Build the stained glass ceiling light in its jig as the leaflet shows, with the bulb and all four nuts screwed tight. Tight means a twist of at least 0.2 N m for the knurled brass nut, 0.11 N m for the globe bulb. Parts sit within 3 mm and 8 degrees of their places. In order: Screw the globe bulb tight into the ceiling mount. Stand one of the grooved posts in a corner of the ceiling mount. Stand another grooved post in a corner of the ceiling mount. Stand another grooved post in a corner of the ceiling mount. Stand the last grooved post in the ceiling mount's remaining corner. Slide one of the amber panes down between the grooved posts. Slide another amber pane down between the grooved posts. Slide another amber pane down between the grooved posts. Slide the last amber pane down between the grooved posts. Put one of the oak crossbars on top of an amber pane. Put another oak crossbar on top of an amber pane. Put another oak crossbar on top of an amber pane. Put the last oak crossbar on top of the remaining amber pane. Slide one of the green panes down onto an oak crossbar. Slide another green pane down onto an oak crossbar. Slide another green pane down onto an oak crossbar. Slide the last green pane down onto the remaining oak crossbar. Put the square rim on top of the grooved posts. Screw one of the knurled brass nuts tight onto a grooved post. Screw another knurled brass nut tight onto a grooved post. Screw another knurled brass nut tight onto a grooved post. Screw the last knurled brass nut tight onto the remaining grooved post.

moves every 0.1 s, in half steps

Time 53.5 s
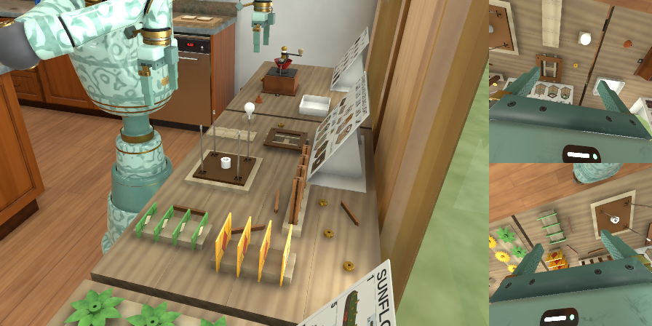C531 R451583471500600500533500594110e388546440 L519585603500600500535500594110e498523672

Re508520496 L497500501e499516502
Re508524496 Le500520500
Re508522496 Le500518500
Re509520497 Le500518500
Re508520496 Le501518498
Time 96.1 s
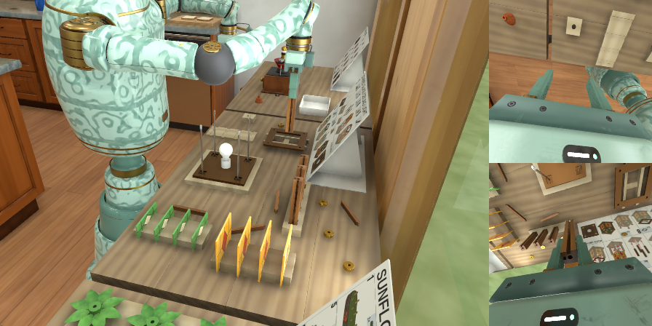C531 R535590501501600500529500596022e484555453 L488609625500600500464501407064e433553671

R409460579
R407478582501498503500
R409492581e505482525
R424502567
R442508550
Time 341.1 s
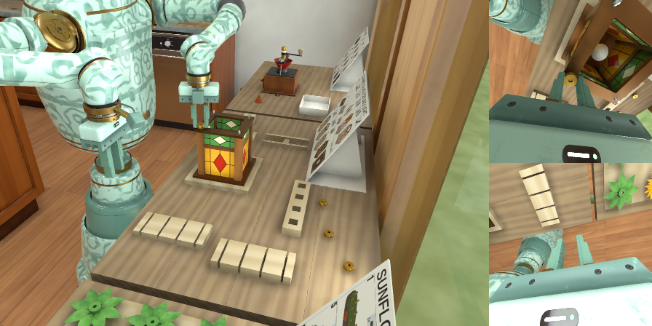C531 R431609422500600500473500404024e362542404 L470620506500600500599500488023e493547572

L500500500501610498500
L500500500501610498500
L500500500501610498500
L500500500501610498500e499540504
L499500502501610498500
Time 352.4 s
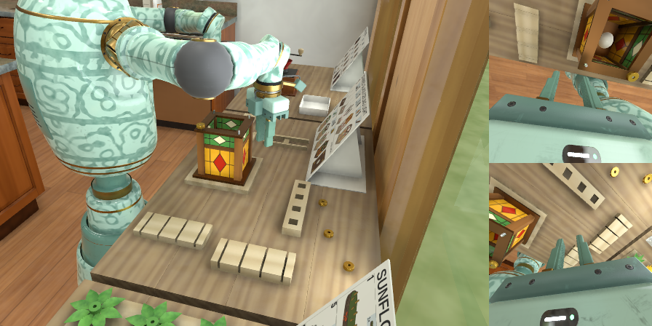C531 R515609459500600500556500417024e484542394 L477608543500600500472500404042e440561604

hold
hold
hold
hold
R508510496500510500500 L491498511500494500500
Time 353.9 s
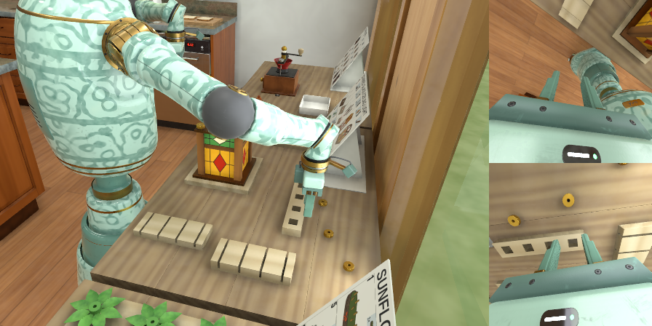C531 R545650442499600501480500402042e493565402 L442607584501600500506500400042e393559636

R513526492499518497500 L418502594501482503500
R505510496 L417502596502482501500
L416502597502482501500
R500500500498500499500 L415502595501480503500
L418502594502480501500
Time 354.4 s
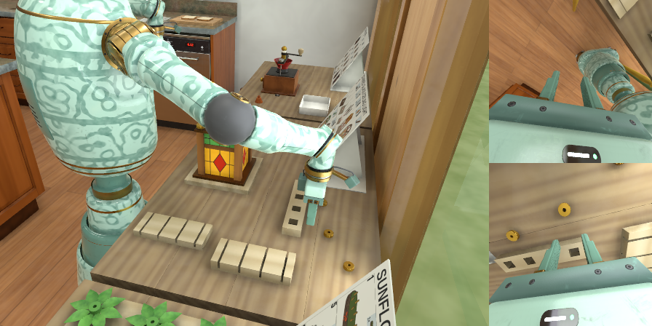C531 R547654441500600500472500404042e494567403 L422608607501600500521499402042e352556635

L422502587502480501500
L428502579502480501500
L449502558502482501500
L469502535502486501500
L487502516
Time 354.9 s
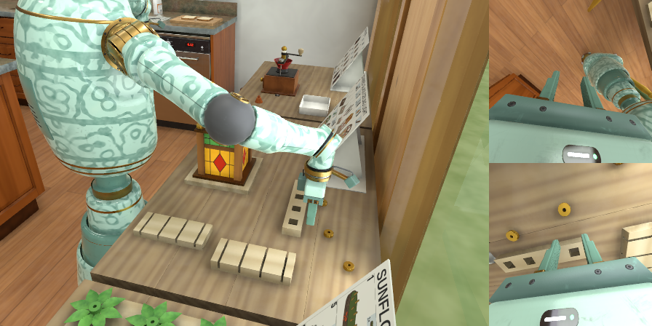C531 R547654441500600500472500404042e494567403 L405609627500600500539500408042e332550626

L497500505500498500500
L500500500
hold
hold
hold
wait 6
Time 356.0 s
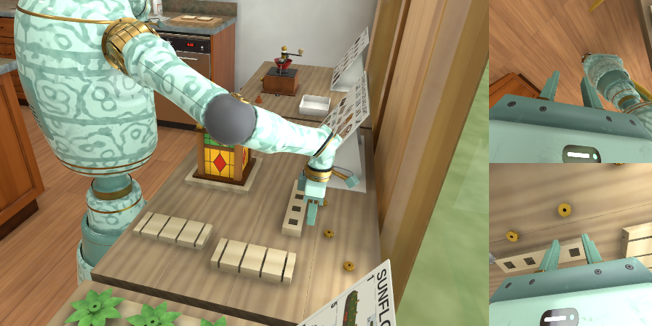C531 R547654441500600500472500404042e494567403 L404609628500600500540500408042e332550625

R514504497
R532510492
R546514490
R551520486
R539530488
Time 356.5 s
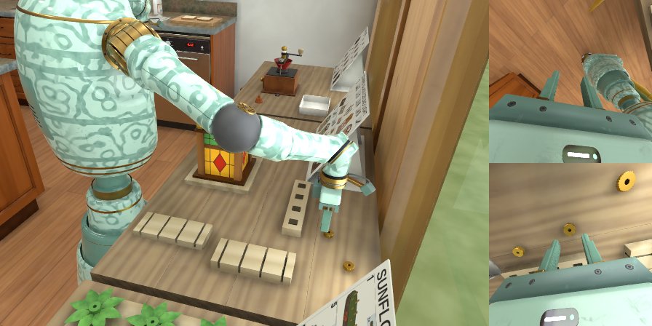C531 R557658439499600500472500404042e497574408 L404609628500600500540500408042e332550625

R522536493
R511532498
R503526499
R500516500
hold
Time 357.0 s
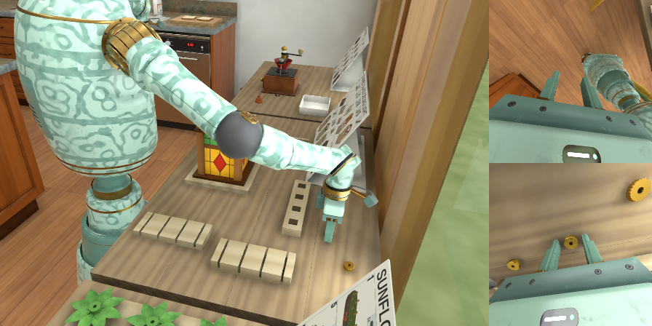C531 R559665438500600500472500404042e498580413 L404609628500600500540500408042e332550625

hold
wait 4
R499500497
R499502497
hold
hold
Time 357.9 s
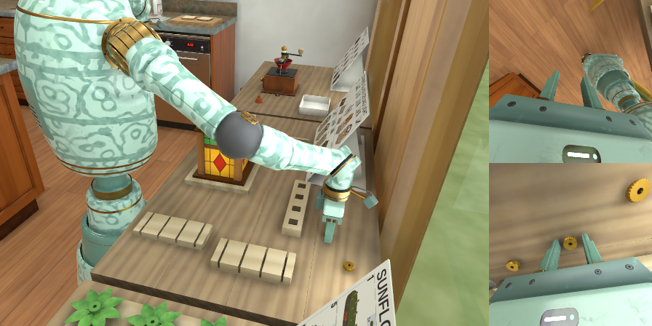C531 R559666438500600500472500404042e498580413 L404609628500600500540500408042e332550625

R500500500500500500460
R500500500500500500460
R500500500500500500467
hold
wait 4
R499482502501498498500
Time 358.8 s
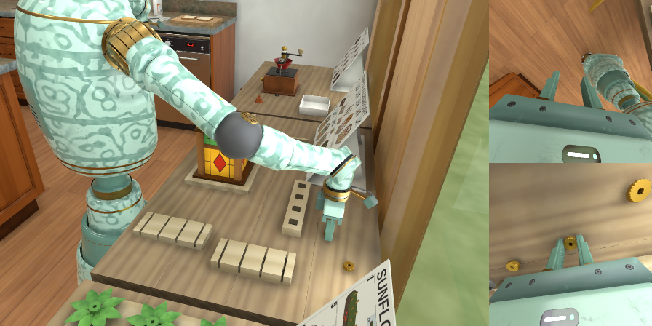C531 R559666438500600500472500404024e498580413 L404609628500600500540500408042e332550625

R496462502501494498500
R490434508502488501500
R483410518501480503500
R472398534499470502500
R459396550502464501500
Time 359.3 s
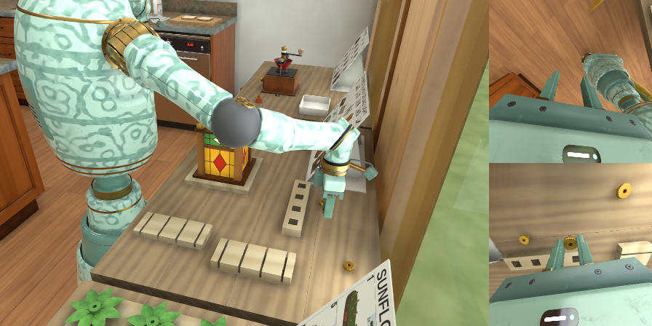C531 R556646442501600500488500401024e496569406 L404609628500600500540500408042e332550625

R447404561501462503500
R439416570501458503500
R433426578501456503500
R430434583501456503500
R427442588501456503500
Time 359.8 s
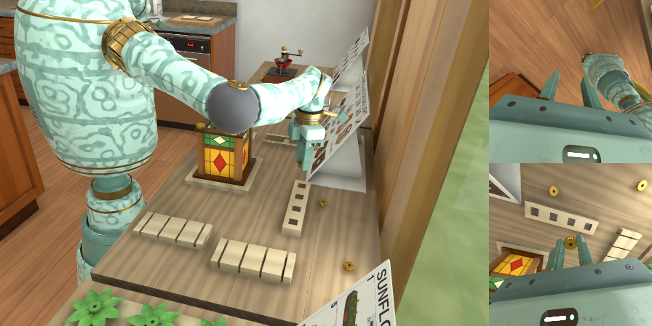C531 R539624462501600500527500404024e496562403 L404609628500600500540500408042e332550625

R424450591501456503500
R422456595501456503500e535524545
R422460595501454503500
R419464595499454502500
R418470597499454502500
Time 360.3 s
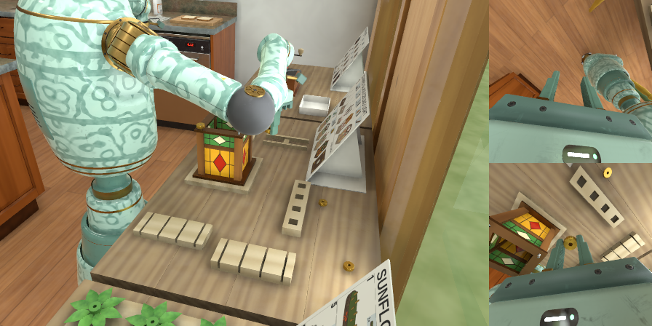C531 R518612487500600500564500423024e505568416 L404609628500600500540500408042e332550625

R418476597502454501500
R418480597502452501500
R418484597500452500500
R418488597500452500500
R418496597502448501500
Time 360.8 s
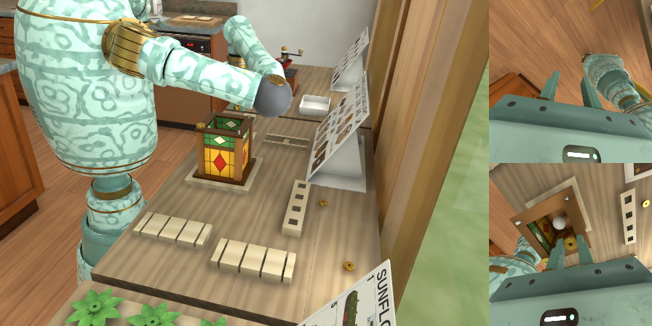C531 R496607514501600500592499460024e517571447 L404609628500600500540500408042e332550625

R421504594501446503500
R431516581502448501500
R444526566502452501500e482528584
R467530538502466501500
R487528516502480501500
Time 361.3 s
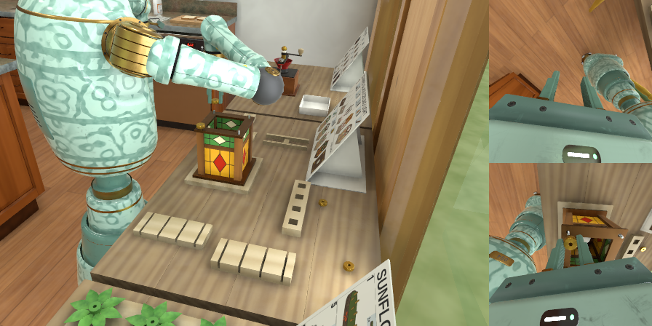C531 R480611533500600499600500501024e515577474 L404609628500600500540500408042e332550625

R496518502
R500506500
hold
hold
hold
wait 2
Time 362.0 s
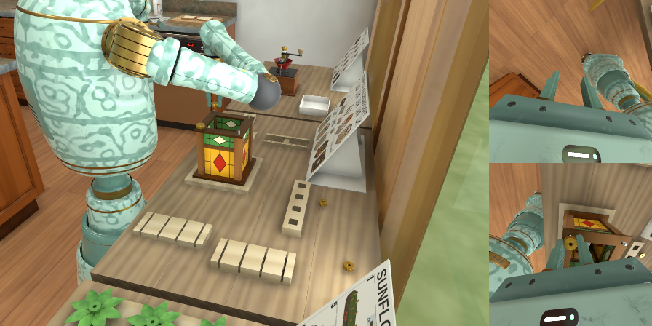C531 R479614534500600500600500507024e514580474 L404609628500600500540500408042e332550625

R498502499
R496504499
R496506499
R497508501
R500508500
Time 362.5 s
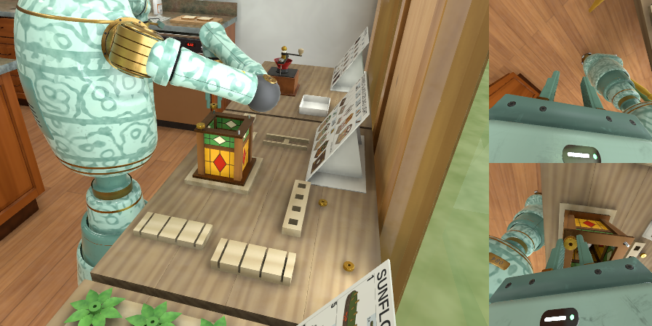C531 R479615534500600500600500507024e513581474 L404609628500600500540500408042e332550625

R501508498
R499508497
R499508497
hold
R500502500
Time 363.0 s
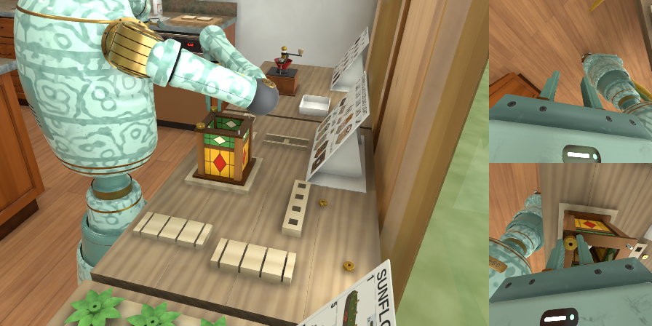C531 R479618534500600500600500507024e513583473 L404609628500600500540500408042e332550625

hold
hold
R498500499
R498502499
R500504500
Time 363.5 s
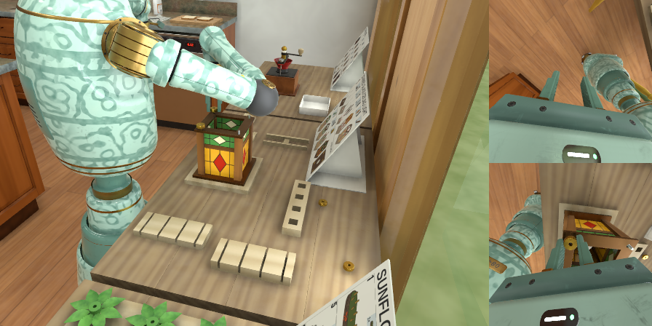C531 R479619534500600500600500507024e512583473 L404609628500600500540500408042e332550625

R500504500
R500502500
hold
hold
R500500500500544500500
R500500500501590498500e509478497
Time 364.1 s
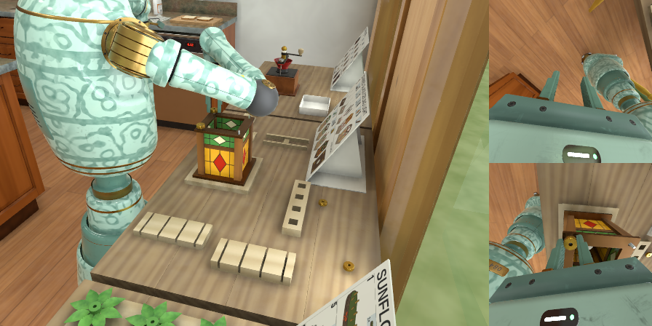C531 R479619534500600500600500494024e513583473 L404609628500600500540500408042e332550625

R500500500501606498500
R501500498498606499500
R501500498498604499500e512468501
R501500498498604499500
R501500498498606499500
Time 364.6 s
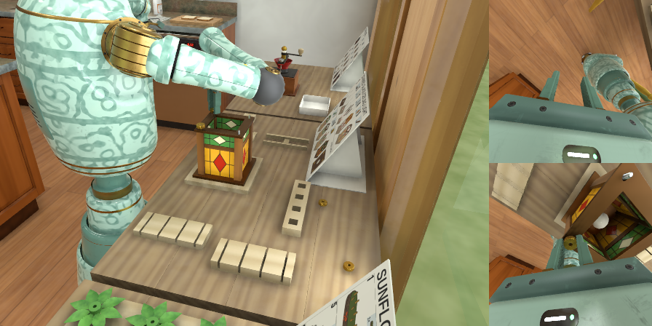C531 R479619534500600501548501412023e516574472 L404609628500600500540500408042e332550625

R501500498498606499500e509470501
R501500498498606499500
R501500498498606499500
R500500500498604499500e505470503
R500500500498606499500
